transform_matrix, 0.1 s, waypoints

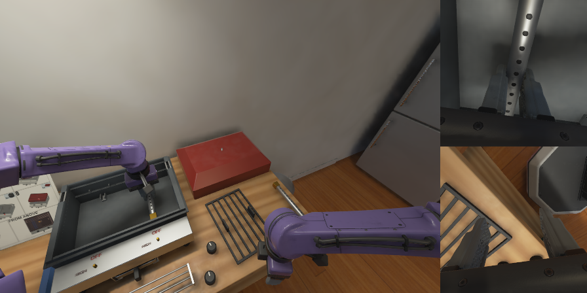R 330 -80 860, 2 -1 -100, -99 -13 -1, 65. L 464 360 863, 0 0 -100, -61 80 0, 20. Base. Camera 133 18 1443, 74 17 -65, 22 -98 0
right matrix: 0.127 -0.992 0.016 0.330 -0.992 -0.127 -0.007 -0.080 0.009 -0.015 -1.000 0.860; gripper: 0.065
left matrix: -0.795 -0.606 0.000 0.464 -0.606 0.795 0.001 0.360 -0.001 0.000 -1.000 0.863; gripper: 0.020
base: 0.000 0.000 0.000

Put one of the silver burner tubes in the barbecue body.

right matrix: 0.135 -0.991 0.015 0.331 -0.991 -0.135 -0.007 -0.080 0.009 -0.014 -1.000 0.860; gripper: 0.066
left matrix: -0.801 -0.599 0.001 0.462 -0.599 0.801 -0.001 0.362 0.000 -0.001 -1.000 0.844; gripper: 0.000
